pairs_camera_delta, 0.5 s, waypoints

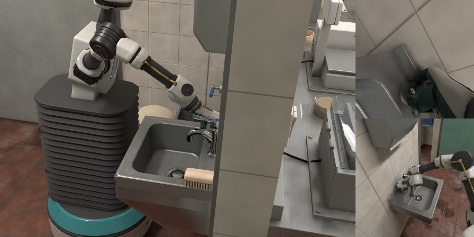R 138 73 1608, 16 96 23, 99 -17 1, 26, tips 15 26 125, 24 68 125, 6 64 124, -10 40 66, -21 39 59. Camera 1059, 3 -85 -53

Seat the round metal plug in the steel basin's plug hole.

position x=+1 y=+4 z=+2 rotation rx=+0.1 ry=-0.1 rz=+0.3 grip=-8 thumb thumb_x=+0 thumb_y=+6 thumb_z=+0 index index_x=+0 index_y=-5 index_z=+0 middle middle_x=+0 middle_y=+3 middle_z=+1 ring ring_x=+0 ring_y=+0 ring_z=+0 little little_x=-1 little_y=+0 little_z=+0
